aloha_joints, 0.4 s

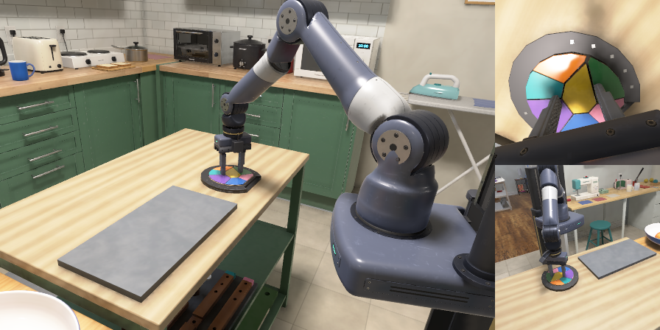R joints 40 61 69 0 50 13, 473 -350 831, 0 0 -100, -81 -59 0, 52. Torso joints 540. Base. Camera 280 688 1306, 12 -91 -40, -99 -16 6
[0.703, 1.071, 1.208, -0.002, 0.864, 0.234, 0.47, 0.540, 0.000, 0.000, 0.000]

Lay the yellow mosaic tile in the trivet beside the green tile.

[0.703, 0.996, 1.236, -0.002, 0.911, 0.234, 0.47, 0.540, 0.000, 0.000, 0.000]
